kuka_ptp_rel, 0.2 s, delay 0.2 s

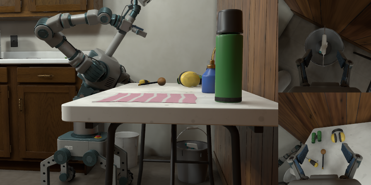R joints 80 147 -20 126 0 35 -21, 448 -328 1016, 83 41 -37, 31 -90 -30, 96. L joints 69 53 -46 102 -148 79 67, 657 379 461, 46 24 -86, 47 -88 1, 74. Torso joints 6. Base. Camera 707 -1889 842, -18 98 -8, 98 18 0

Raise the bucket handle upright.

R: PTP_REL {A1 0.07, A2 0.02, A3 -0.02, A4 0.00, A5 0.01, A6 0.04, A7 0.00}
L: PTP_REL {A1 0.13, A2 0.33, A3 0.26, A4 0.97, A5 0.34, A6 0.79, A7 0.24}
L: GRIP(79.6)
